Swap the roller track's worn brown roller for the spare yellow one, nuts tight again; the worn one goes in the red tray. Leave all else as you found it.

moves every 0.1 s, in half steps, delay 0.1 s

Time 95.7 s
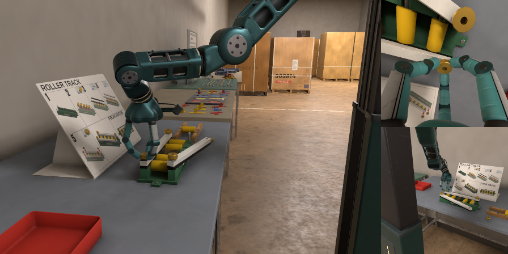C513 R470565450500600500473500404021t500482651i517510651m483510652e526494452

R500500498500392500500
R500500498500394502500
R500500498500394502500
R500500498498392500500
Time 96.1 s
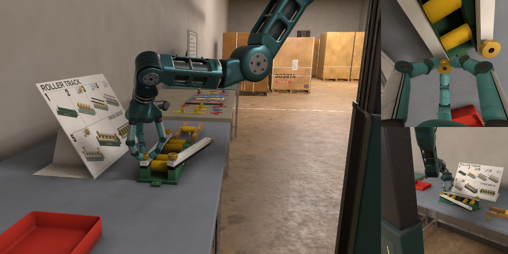C513 R470565451500600500550500413021t500482651i517510651m483510652e539504455

R500500498498392500500
R502500498498392502500
R502500498498398502500
R500500498498434502500
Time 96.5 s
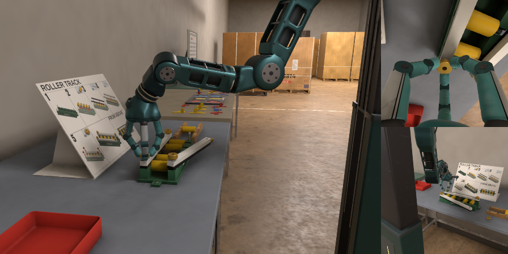C513 R470565451501600501597500475021t500482651i516510651m483510652e550510460

R500500498498474502500
hold
hold
R502500498500504500500t500509496i487492493m515491492
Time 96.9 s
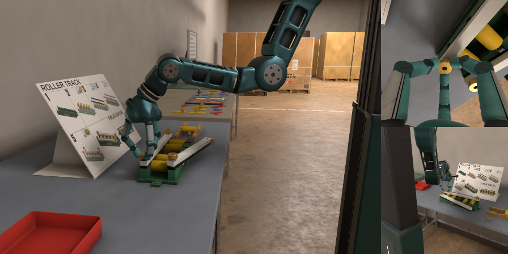C513 R469565451500600500600500495021t500482651i517510651m483510652e552511462

R502500498500508500500t500504499i495497498m506497498
R502500498500516498500t500499500i501500500m499500500
R502500498500530498500
R502502498500562500500t500499500i501501500m498501500
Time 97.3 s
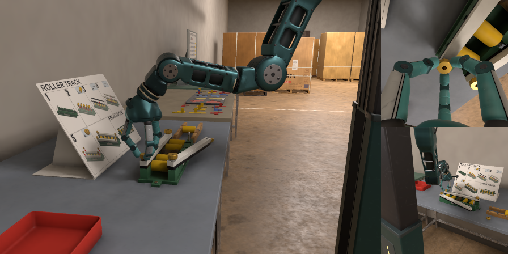C513 R470565450500600500599500486024t500480651i518510652m482510652e552511462

R500502500500592500500t500498500i502501500m498501500
R500500500500608500500t500497499i503502500m497502500
R500500500500610500500
R498498500500610500500
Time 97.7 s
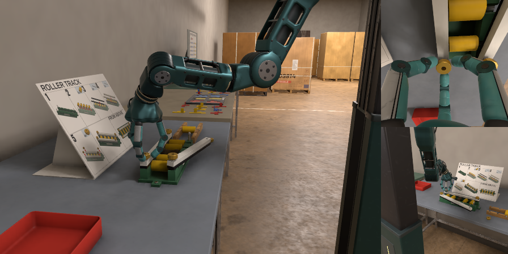C513 R470565450500600499568500427030t500477651i520512652m480512652e546509458

R498498500500610500500t500498501i502501500m498501500
R498498498500610500500t500498501m498501500
R498500498500610498500t500497502i502501501
R498498500500610500500t500498501
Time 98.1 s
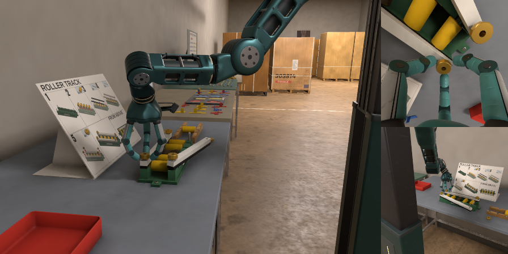C513 R470565450499600499493499400034t500475652i522513652m478513652e534500453

R498498502500610500500
R500498502498610500500
R500498502498610502500m499500501
R500500502498610502500
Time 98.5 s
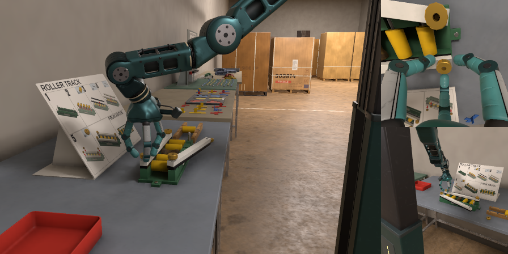C513 R470565450498600500423499437037t500473652i523513653m477513652e519487453

R500500502496610500500
R500498502496612500500
R498498500496610500500
R500500500496608498500
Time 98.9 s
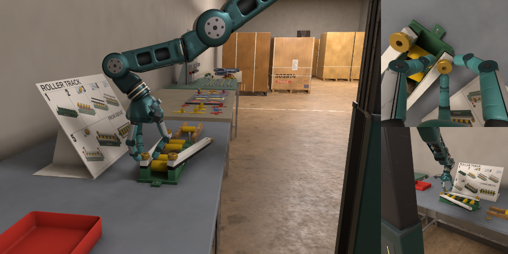C513 R470565450498600500401498513037t500473652i523513653m476514653e514483459

R500502502498610498500
R500502502498610498500
R500502502498610500500
R500500500500612500500
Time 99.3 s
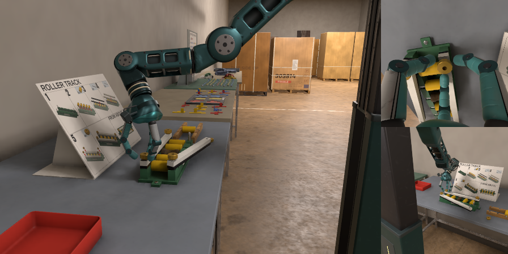C513 R470565450500600500442500581037t500473652i523513653m476514653e522493466

R500500500500610500500
R502500500500610502500
R502502500500610502500
R502502500500610500500
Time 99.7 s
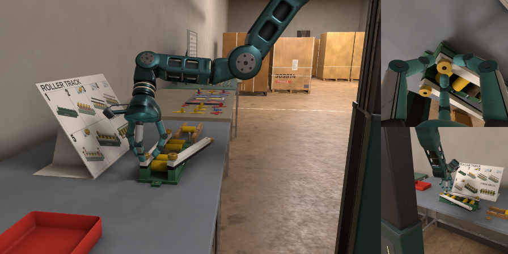C513 R470565450500600500520500598037t500473652i523513653m476514653e537504468

R500500500500610500500
R500500500500610502500
R500500498502602502500
R500500498502564502500
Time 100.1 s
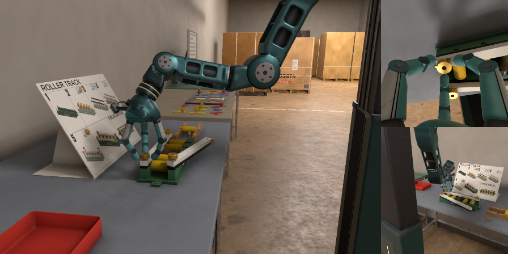C513 R470565450501600499585500553037t500473652i523513653m476514653e549510466

R500500498500524502500
hold
hold
hold
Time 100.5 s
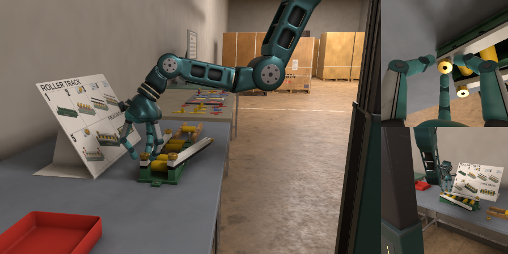C513 R470565450500600499593501536037t500473652i523513653m476514653e552511465

hold
R500500500t500505500i496497500m505497500
hold
Rt500505500i495497500m505497500
Rt500502499i498499499m503498498
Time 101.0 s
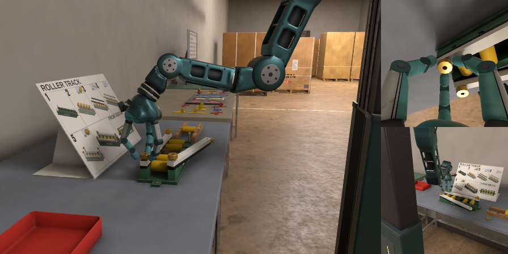C513 R470565450500600500593500536030t500477652i520512653m479512653e552511465

Rt500507497i491495496m509495495
Rt500501500i498499499m503498499
Rt500506498i491495496m509495496
Rt500512495i484491492m516491492
R500500500500476500500t500510496i486492493m514492493
R500500502502434498500
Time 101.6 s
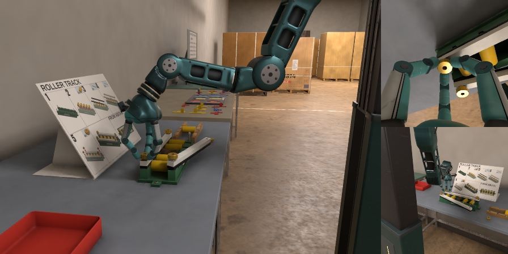C513 R470565450500600500593500536022t500481651i517510652m484509652e552511465

R500500502500404500500t500508496i487493494m512493494
R500500502500390500500t500509496
R500500502500388500500t500510496i485492493m514492493
R500500502498388500500t500511495i484491491m516491492
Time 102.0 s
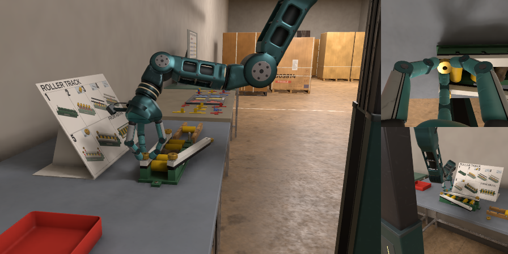C513 R470565450500600501555499584021t500481651i517510652m484509651e545509467

R498500502498386498500t500512495i483490491m516491491
R498500500500386498500t500511495i484491491
R498500500500386500500m515491492
R498500500500388500500t500510495i485491492
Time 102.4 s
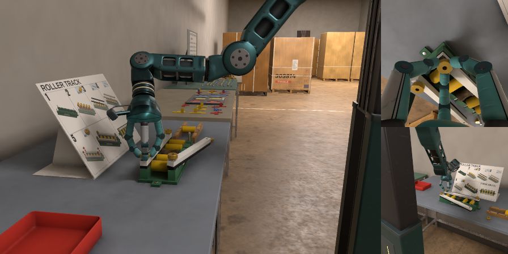C513 R470565450499600500475500597021t500481651i517510652m484509651e531500468

R498498500502388500500m515492492
R498498498502386502500
R498500498502386502500
R498500498504386500500t500511495i484491491m516491491
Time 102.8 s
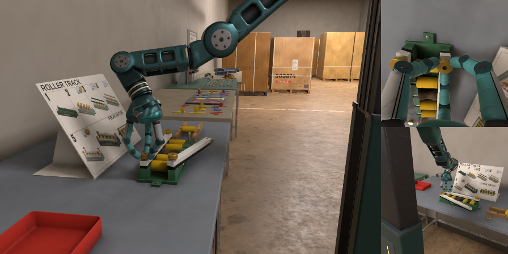C513 R470565451498600499411498546021t500481651i517510652m484509651e518488464

R500498498504384500500t500512495
R500500498504386500500i483490491m517491491
R500500498504386500500
R500500498504386500500m516491491
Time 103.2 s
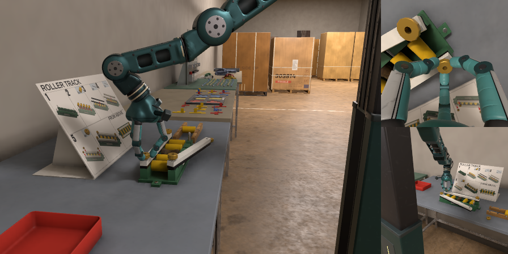C513 R470565451498600499406498465021t500481651i517510652m484509651e515483456

R500500498504386500500
R500500496504386500500t500511495i485491492m516492492
R500500498504386500500
R502500498502384500500t500510495m515492492
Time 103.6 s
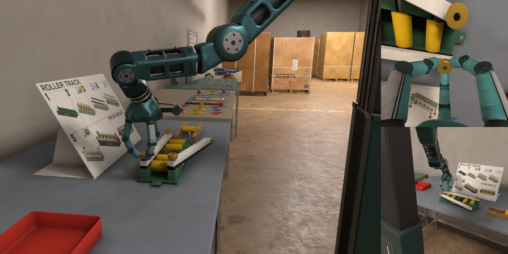C513 R469565450500600499462499407021t500481651i517510652m484509652e525493452

R502500498502386502500i486492493m514492493
R502500498502388502500t500510496
R502500498502386502500i485492492
R502500500500386502500
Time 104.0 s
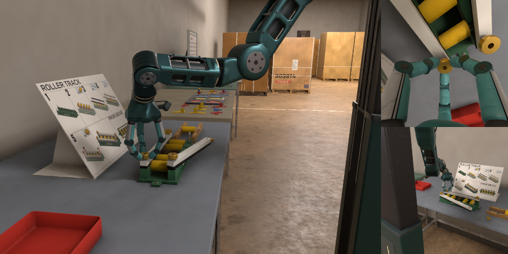C513 R469565450501600499544499410021t500481651i517510652m484509652e539504455

R504500500500386502500
R502500500500388502500i486492493m513493493
R502500500498408502500t500509496i487493494m513493494
R502500502498450504500t500508496i488493494m512494494
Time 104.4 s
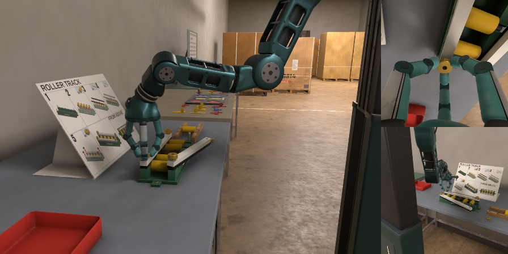C513 R469565450501600501596499472021t500481652i517510652m484509652e550510461

Rm511494494
Ri489493494m511494494
Ri488493494m512494494
R500500500500502500500t500505498i493496497m507496497
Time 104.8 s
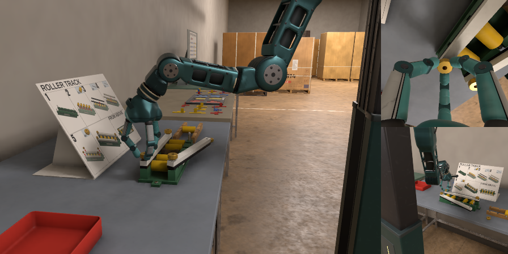C513 R470565450500600500600500494021t500481651i517510652m484509652e552511462

R500500500500506500500t500501500i499499500m501499500
R500500500500510500500t500499500i501500500m499500500
R500500500500520500500t500498500i501501500m499501500
R502502500500538498500t500498500i502501500m499501500
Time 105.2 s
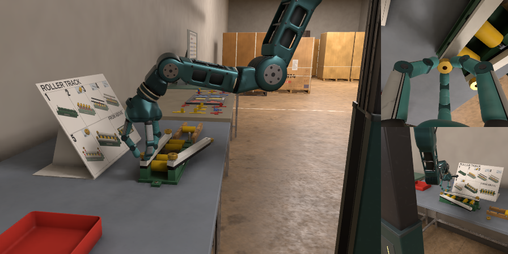C513 R469564450500600500600500490024t500480652i518510652m483510652e552511462

R502502500500570498500t500498500i502501500m498501500
R500500500500598500500t500495500i504503500m495503500
R498498500502610500500t500495500
R498498500502610500500t500497500i503502500m496502500
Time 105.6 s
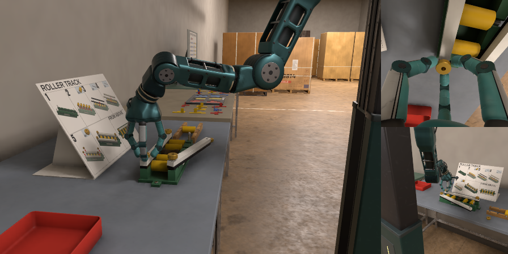C513 R470565450501600499583499445030t500476652i520512652m480511652e548509459

R498500498500610500500
R498500498500610500500
R498498500500610500500
R498498500500610500500
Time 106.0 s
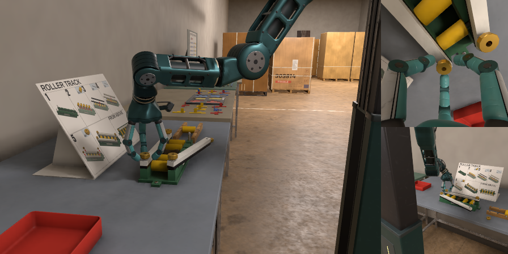C513 R470565450500600499517499401037t500473652i523513652m477513652e536502453

R500498500500610500500
R500498500500610500500
R500500502498608500500
R498498502498610500500
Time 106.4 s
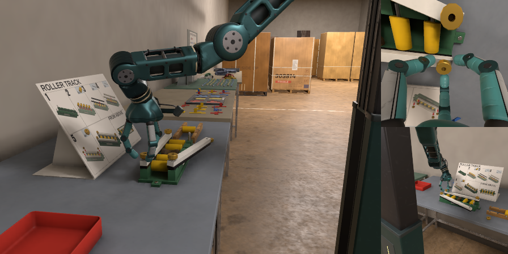C513 R470565450499600500440499420037t500473652i523513652m477513652e522490452

R498498502498610500500
R500498502498610500500
R500500502496610500500
R500500502496610500500
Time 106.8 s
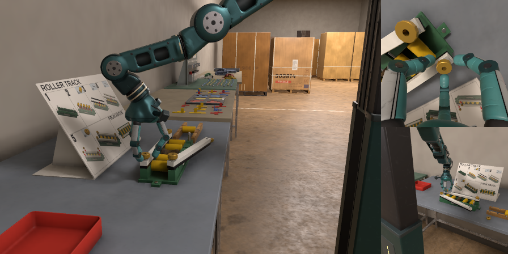C513 R470565450498600501401499489037t500473652i523514652m477513652e513480457

R500500502498610500500
R500502500498610500500
R500502500498610500500
R500502500498610500500
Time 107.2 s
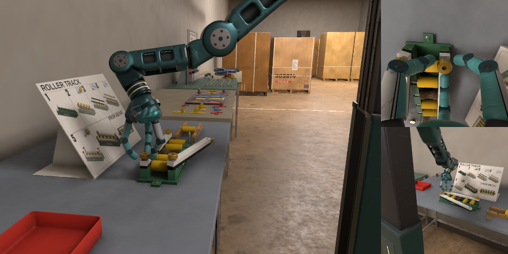C513 R469565450499600500424499565037t500473652i523514652m477513652e520491465

R500500502500610500500
R502500502500610500500
R502500500500610500500
R502502500500610500500
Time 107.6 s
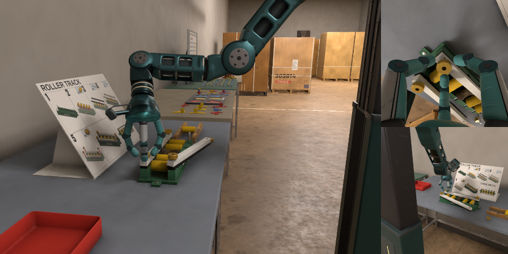C513 R469565451500600501496499600037t500473652i523514652m477513652e534502468

R502502500500610502500
R502502500500610502500
R502500498500608502500
R500498498500592502500
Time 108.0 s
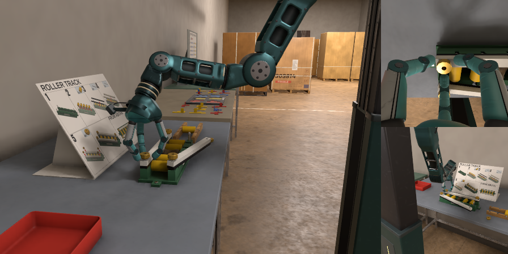C513 R470565451501600500570500572037t500473652i523514652m477513652e547510467

R498500498500552502500
hold
hold
hold
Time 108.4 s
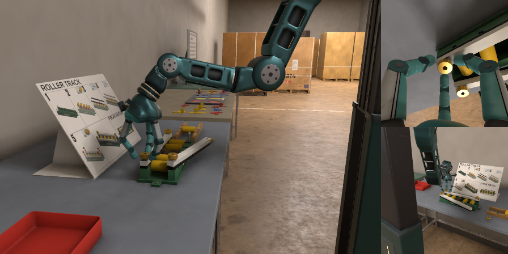C513 R469565450500600499593501536037t500473652i523514652m477513652e552511465

hold
hold
R502500500
R502500502
